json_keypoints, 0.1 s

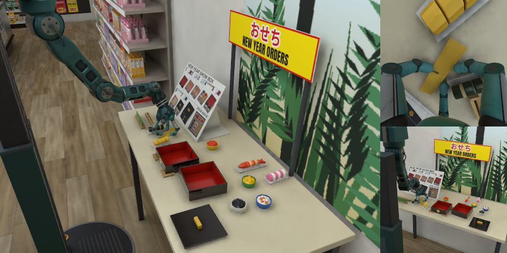R 525 39 -1, 0 0 -100, -50 86 0, 44, tips 0 -31 136, 26 15 137, -26 15 137. Base. Camera 23 -1230 810, 39 78 -49, 89 -46 -2
{"arm": {"points": [525.5, 39.4, 118.6, 541.1, 11.9, -1.5, 509.1, 66.8, -1.4], "thumb": [0.0, -31.0, 136.4], "index": [25.8, 14.9, 136.8], "middle": [-25.5, 14.7, 136.7]}, "base": [0.0, 0.0, 0.000]}

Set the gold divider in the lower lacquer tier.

{"arm": {"points": [525.7, 39.0, 116.9, 537.4, 17.8, -3.2, 512.9, 59.8, -3.1], "thumb": [0.0, -30.5, 136.4], "index": [27.3, 15.4, 136.3], "middle": [-27.2, 15.3, 136.2]}}
